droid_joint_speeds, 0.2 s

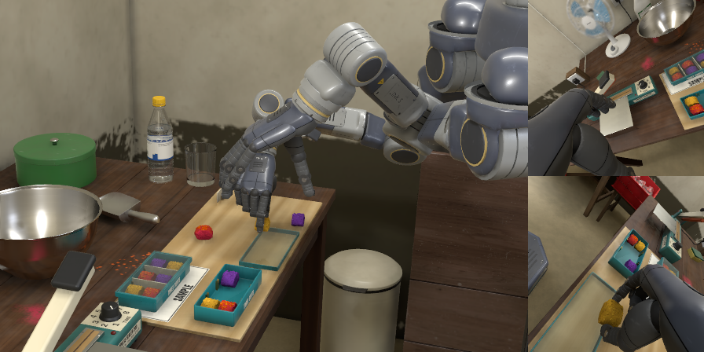R joints 68 45 -69 82 78 -92 -78, 437 -278 76, 0 0 -100, 13 99 0, 20, tips 15 22 124, 16 70 125, 7 45 63, -10 43 56, -22 42 51. L joints -70 79 57 127 -71 -100 -45, 402 136 326, 0 0 -100, -100 0 0, 96, tips 15 12 123, 21 -106 124, 4 -106 125, -13 -107 122, -28 -104 102. Torso joints 621. Camera 340 1257 793, 6 -93 -37, -100 -7 2

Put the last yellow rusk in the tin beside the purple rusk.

[-0.39, -0.21, -0.13, 0.36, -0.29, 0.38, 0.73, 0.96, 0.000, 0.000, 0.000, 0.000, 0.000, 0.000, 0.000, 0.000, 0.000, 0.000, 0.000, 0.000, 0.000, 0.000, 0.000, 0.00, 0.00, 0.00, 0.00, 0.00, 0.00, 0.00, 0.00, 0.000, 0.000, 0.000, 0.000, 0.000, 0.000, 0.000, 0.000, 0.000, 0.000, 0.000, 0.000, 0.000, 0.000, 0.000, -0.001]
